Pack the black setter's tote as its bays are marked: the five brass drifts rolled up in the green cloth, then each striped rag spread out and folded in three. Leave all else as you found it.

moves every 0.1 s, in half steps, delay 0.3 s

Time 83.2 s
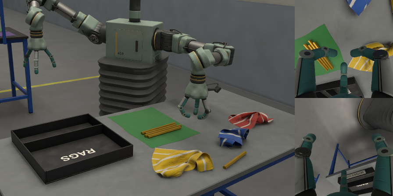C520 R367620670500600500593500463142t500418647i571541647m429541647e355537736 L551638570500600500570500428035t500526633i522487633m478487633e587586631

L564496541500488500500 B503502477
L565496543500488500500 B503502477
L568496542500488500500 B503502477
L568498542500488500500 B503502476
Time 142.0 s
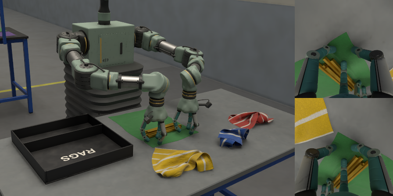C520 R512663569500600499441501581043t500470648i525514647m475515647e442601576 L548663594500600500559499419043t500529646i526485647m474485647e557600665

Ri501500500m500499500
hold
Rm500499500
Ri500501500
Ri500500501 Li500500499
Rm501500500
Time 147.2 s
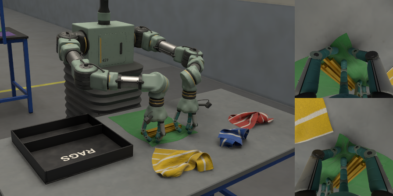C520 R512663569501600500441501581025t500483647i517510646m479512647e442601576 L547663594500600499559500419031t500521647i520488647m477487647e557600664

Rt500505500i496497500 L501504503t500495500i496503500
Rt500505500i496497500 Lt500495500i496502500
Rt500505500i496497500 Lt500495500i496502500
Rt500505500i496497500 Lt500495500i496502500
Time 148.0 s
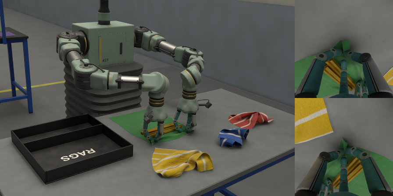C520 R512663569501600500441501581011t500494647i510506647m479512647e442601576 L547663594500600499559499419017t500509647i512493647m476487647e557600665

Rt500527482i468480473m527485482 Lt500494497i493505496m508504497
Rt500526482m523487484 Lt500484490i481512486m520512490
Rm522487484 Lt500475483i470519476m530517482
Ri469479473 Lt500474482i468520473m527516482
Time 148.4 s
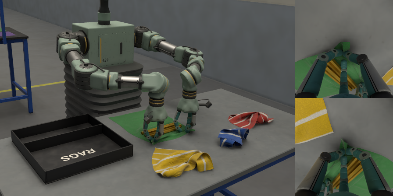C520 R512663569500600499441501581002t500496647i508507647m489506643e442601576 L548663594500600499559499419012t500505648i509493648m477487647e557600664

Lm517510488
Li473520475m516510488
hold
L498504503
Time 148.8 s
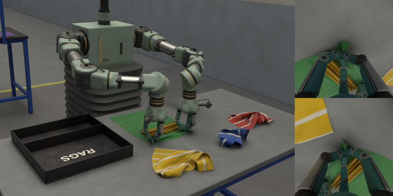C520 R512663569500600499441501581002t500497647i508508647m489506643e442601576 L548663594500600499559499419000t500500645i504493646m493495640e557600664

hold
hold
hold
hold
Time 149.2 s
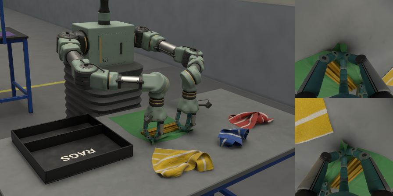C520 R512663569500600499441501581002t500497647i508508647m489506643e442601576 L548663594500600499559499419000t500500645i504492646m493495640e557600665

hold
hold
hold
hold
hold
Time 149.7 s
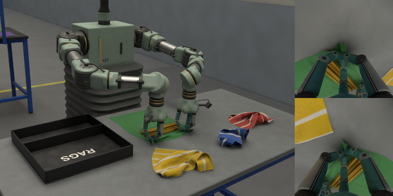C520 R512663569500600499441501581002t500497647i508508647m489506643e442601576 L548663594500600499559499419000t500500645i504492646m493495640e557600665

hold
hold
hold
hold
hold
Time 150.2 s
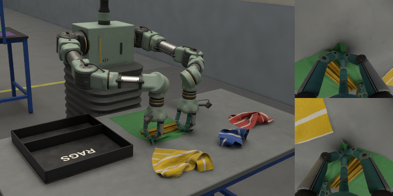C520 R512663569500600499441501581002t500497647i508508647m489506643e442601576 L548663594500600499559499419000t500500645i504492646m493495640e557600665

hold
hold
hold
hold
hold
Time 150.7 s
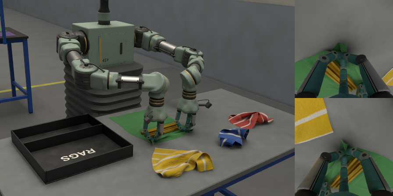C520 R512663569500600499441501581002t500497647i508508647m489506643e442601576 L548663594500600499559499419000t500500645i504492646m493495640e557600665

hold
R499500502 L498502503
R498498503 L498498503
R498490503 L497492505
R495482504 L496484507
R494474506 L495476508
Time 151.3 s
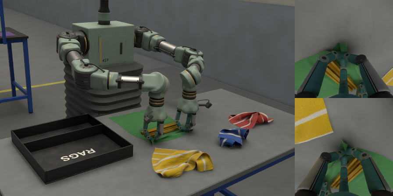C520 R512663569500600499441501581002t500497647i508508647m489506643e442601576 L548663594500600499559499419000t500500645i504492646m493495640e557600665

R493470507 L492470512
R491472511 L493470515
R490474512498500499500 L491474518498500499500
R490480512497500498500 L492480516497500498500
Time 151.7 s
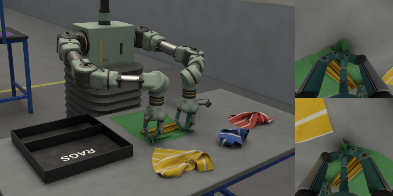C520 R512661569500600500441500581002t500497647i508508647m489506643e441599576 L547661595500600500559499419000t500501646i504492646m493495640e558599665

R492486509 L492488512t500479484
hold
hold
Lt500482487i477519480m513508492
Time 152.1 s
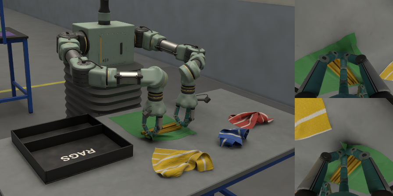C520 R511658571501600498441502581002t500497647i508508647m489506643e439597575 L546658597501600498559498419000t500501646i504492646m493495640e560597667

Lt500489491i484514487m506503497
Lt500495496i492509494m498499502
Lt500501499i500504499m491494505
hold
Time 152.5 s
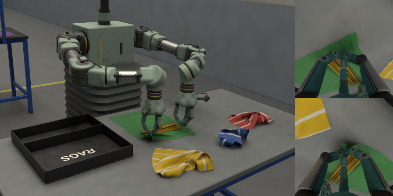C520 R510657571501600498441502581002t500497647i508508647m489506643e439597575 L546657597501600498559498419000t500501646i504492646m493495640e560597668

Lt500503501i501502501m495497505
hold
Lm501501501
Lm503502500
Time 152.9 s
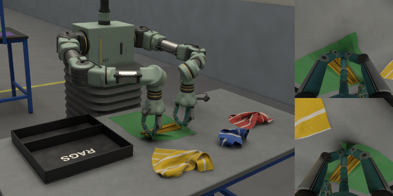C520 R510657571501600498441502581002t500497647i508508647m489506643e439597575 L546657597501600498559498419004t500505646i506493646m486491644e560597668

Li498502500m504502500
Lm504502500
Lt500501500m504502500
Lm504503500
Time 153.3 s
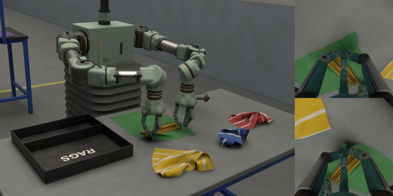C520 R510657571501600498441502581002t500497647i508508647m489506643e439597575 L546657597501600498559498419005t500507647i506494648m487492647e560597668

Lm504503500
Lt500500499m505503500
Li498501499m505503500
Lt500497498i495503496m505502497
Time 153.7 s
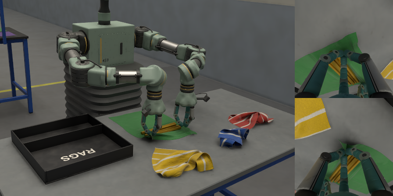C520 R510657571501600498441502581002t500497647i508508647m489506643e439597575 L546657597501600498559498419002t500508647i506495648m490494647e560597668

Lt500487493i482510488m516509489
Lt500481489i476514481m522512482
Lt500489494i484509489m514507490
Lt500497498i493504496m505502497
Lt500499499i496502497m502501498
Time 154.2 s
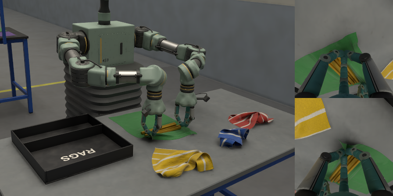C520 R510657571501600498441502581002t500497647i508508647m489506643e439597575 L546657597501600498559498419000t500508646i505496647m493497647e560597668

Lt500499499
hold
Li496503498
hold
hold
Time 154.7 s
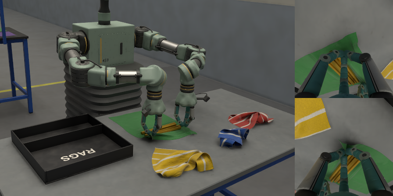C520 R510657571501600498441502581002t500497647i508508647m489506643e439597575 L546657597501600498559498419000t500508646i505496647m492496646e560597668

hold
hold
hold
hold
hold
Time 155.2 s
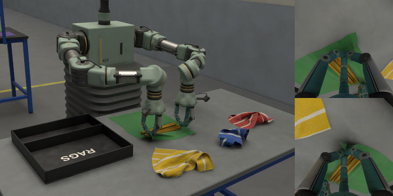C520 R510657571501600498441502581002t500497647i508508647m489506643e439597575 L546657597501600498559498419000t500508646i506496647m492496646e560597668

hold
hold
hold
hold
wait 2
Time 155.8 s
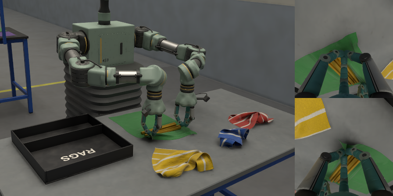C520 R510657571501600498441502581002t500497647i508508647m489506643e439597575 L546657597501600498559498419000t500508646i506496647m492496646e560597668

hold
Lt500497499
hold
hold
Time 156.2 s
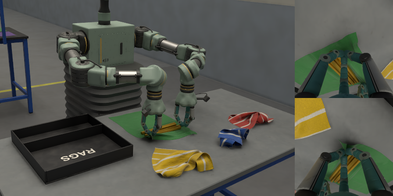C520 R510657571501600498441502581002t500497647i508508647m489506643e439597575 L546657597501600498559498419000t500508646i506496647m492496646e560597668

hold
Lm504502498
hold
hold
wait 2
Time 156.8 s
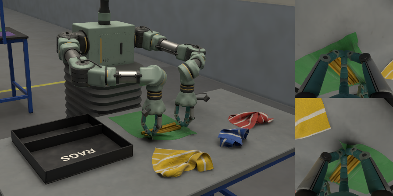C520 R510657571501600498441502581002t500497647i508508647m489506643e439597575 L546657597501600498559498419000t500508646i506496647m492496646e560597668

hold
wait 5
Li495504497
hold
hold
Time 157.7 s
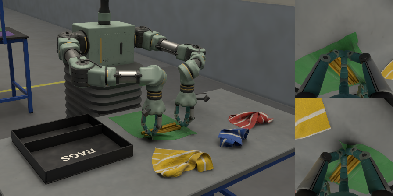C520 R510657571501600498441502581002t500497647i508508647m489506643e439597575 L546657597501600498559498419000t500508646i506496647m492496646e560597668

hold
hold
hold
Li495503497
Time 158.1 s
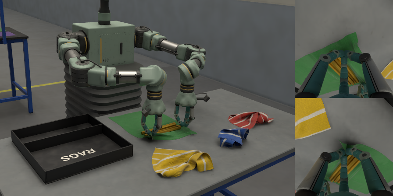C520 R510657571501600498441502581002t500497647i508508647m489506643e439597575 L546657597501600498559498419000t500508646i505496647m492496646e560597668

hold
hold
hold
hold
hold
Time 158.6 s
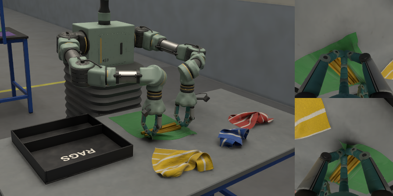C520 R510657571501600498441502581002t500497647i508508647m489506643e439597575 L546657597501600498559498419000t500508646i505496647m492496646e560597668

hold
hold
hold
hold
hold
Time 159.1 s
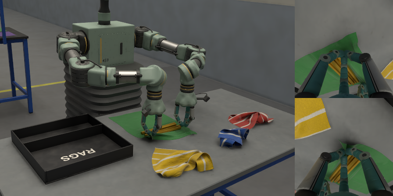C520 R510657571501600498441502581002t500497647i508508647m489506643e439597575 L546657597501600498559498419000t500508646i505496647m492496646e560597668

hold
hold
hold
hold
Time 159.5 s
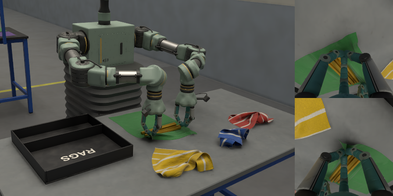C520 R510657571501600498441502581002t500497647i508508647m489506643e439597575 L546657597501600498559498419000t500508646i505496647m492496646e560597668

hold
hold
hold
hold
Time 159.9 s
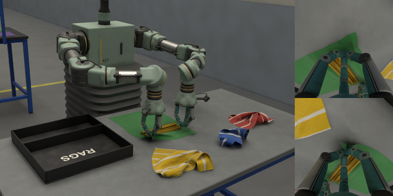C520 R510657571501600498441502581002t500497647i508508647m489506643e439597575 L546657597501600498559498419000t500508646i505496647m492496646e560597668

hold
hold
hold
hold
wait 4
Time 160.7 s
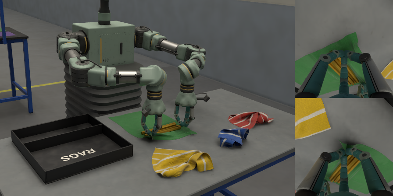C520 R510657571501600498441502581002t500497647i508508647m489506643e439597575 L546657597501600498559498419000t500508646i505496647m492496646e560597668

hold
hold
hold
Lt500498499i496503498
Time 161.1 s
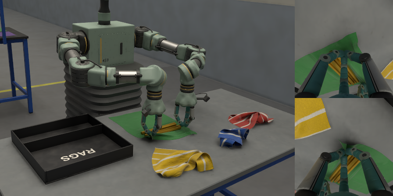C520 R510657571501600498441502581002t500497647i508508647m489506643e439597575 L546657597501600498559498419000t500508646i505496647m492496646e560597668

L499498502t500501499i500500498m501500499
L500498500t500505500i505498500m498498500
L499498497t500506500i507496500m497497500
L499498497t500508501i508495501m494496501
L499498497502500501500t500505501m495497501
L499498497t500505500i506497500m494497500
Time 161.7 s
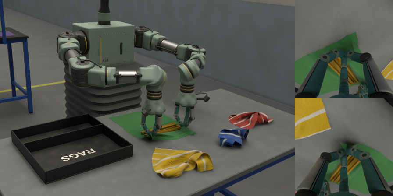C520 R510657571501600498441502581002t500497647i508508647m489506643e439597575 L546657597501600498559498419003t500511646i508495646m492496646e560597667

L499498497t500504500m496497500
L499498497t500505500i505498500m495497500
L499498497
Lt500505500i505497500m495497500
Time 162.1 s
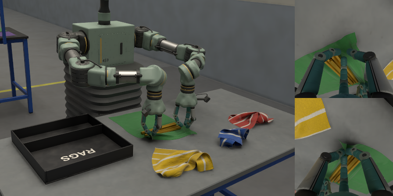C520 R510657571501600498441502581002t500497647i508508647m489506643e439597575 L546658596501600499559499419019t500518646i515491647m486492646e559597666

L498498499i503498500
L498498499502500501500t500506500i505497500m494497500
L499500497t500503500i503498500m496498500
Lt500506500i506497500m494497500
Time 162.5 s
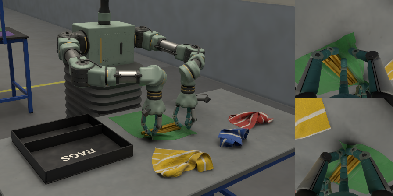C520 R510657571501600498441502581002t500497647i508508647m489506643e439597575 L546658596501600499559499419028t500522647i519489647m481489646e559597666

L501500498t500503500i503498500m497498500
L500504500t500504500i504498500m496498500
L498510499
L498516499
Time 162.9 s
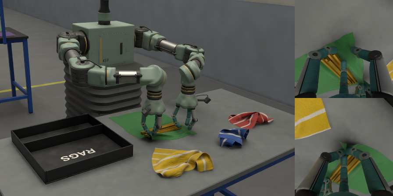C520 R510657571501600498441502581002t500497647i508508647m489506643e439597575 L546658595500600500559500419039t500528647i524486647m476486646e558597665

L500518500
L499516502
L499512502
hold
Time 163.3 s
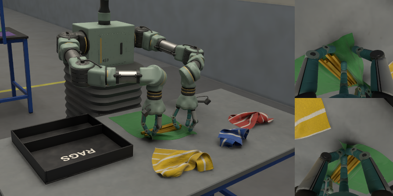C520 R510657571501600498441502581002t500497647i508508647m489506643e439597575 L546660594500600500559500419047t500532647i528484647m472484646e557598664

hold
hold
L498498503
hold
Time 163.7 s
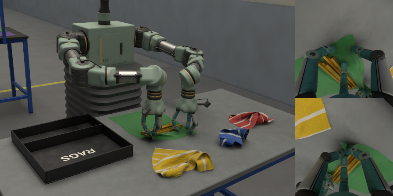C520 R510657571501600498441502581002t500497647i508508647m489506643e439597575 L546662594500600500559500419048t500532647i528484647m472484646e557600664

hold
hold
hold
hold
L499500502
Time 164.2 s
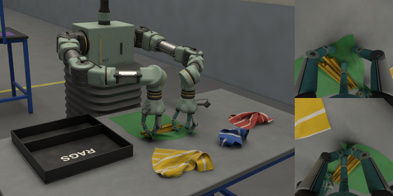C520 R510657571501600498441502581002t500497647i508508647m489506643e439597575 L546663594500600500559500419048t500532647i528484647m472484646e557600664

L499504502
L499508502
L499508504
L499510504
hold
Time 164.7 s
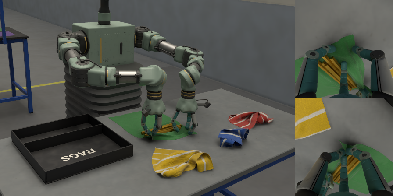C520 R510657571501600498441502581002t500497647i508508647m489506643e439597575 L546663594500600500559500419048t500532647i528484647m472484646e557600664

L499508502
Lt500497500i498501500m503501500
Lt500495500i496502500m504502500
L499506504
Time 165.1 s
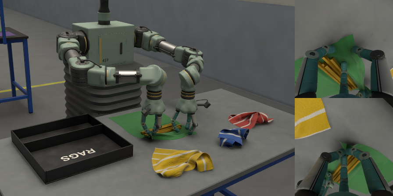C520 R510657571501600498441502581002t500497647i508508647m489506643e439597575 L546663594500600500559500419048t500532646i528484646m472484646e556600664

L499506504t500496500m503502500
Lt500496501i497502501m503502501
Lt500496501m504502501
Lt500496500i497502500
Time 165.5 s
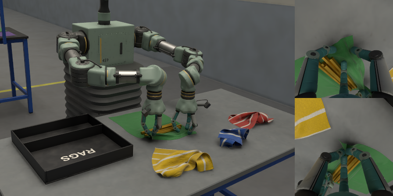C520 R510657571501600498441502581002t500497647i508508647m489506643e439597575 L546663594500600500559499419040t500527646i525486646m475486646e556600664

Lt500494500i496502500m505502500
Lt500494500i496502500m506502500
Lt500495500i496502500m501500500
Lt500495500i496502500
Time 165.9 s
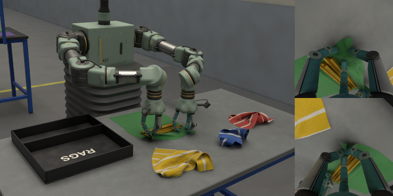C520 R510657571501600498441502581002t500497647i508508647m489506643e439597575 L546663594500600499559499419034t500523647i522487646m476487647e556600664

Lt500495500i496502500
Lt500495500i496502500
Lt500495500i497502500
Lt500495500i497503500
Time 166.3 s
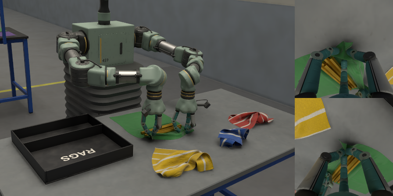C520 R510657571501600498441502581002t500497647i508508647m489506643e439597575 L546663594500600499559500419026t500516647i518489646m477488647e556600664

Lt500496500i497503500
Lt500496500i497502500
Lt500496500i496502500
Lt500496500i496502500
